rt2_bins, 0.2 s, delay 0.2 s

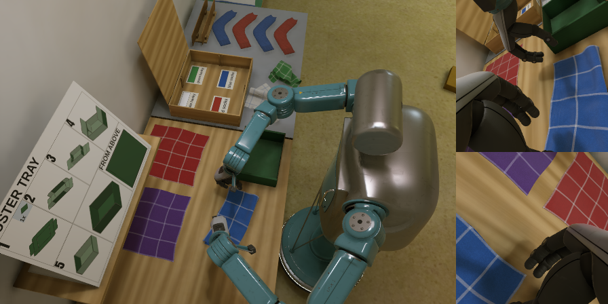R 485 69 82, -43 -3 -90, 89 -16 -42, 46, tips 15 17 124, 22 78 125, 4 77 125. L 472 278 128, 0 0 -100, -46 89 0, 46, tips 15 -16 124, 21 -78 126, 4 -77 125. Base. Camera 358 618 1256, 13 -50 -85, -97 -25 0

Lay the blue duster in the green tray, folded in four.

0 121 131 129 133 122 153 130 128 127 128 128 128 128 128 128 128 133 122 126 128 128 116 132 128 128 128 128 128 128 128 127 128 128 128 128
